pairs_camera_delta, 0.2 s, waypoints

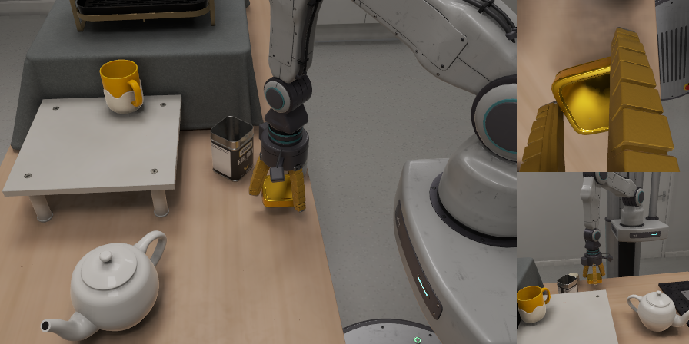R 48 41 1002, -1 74 68, 100 -4 5, 85. Camera 753, 1 -74 -68

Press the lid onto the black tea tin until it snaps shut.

position x=-4 y=-12 z=-4 rotation rx=-0.1 ry=+0.0 rz=+0.0 grip=-5
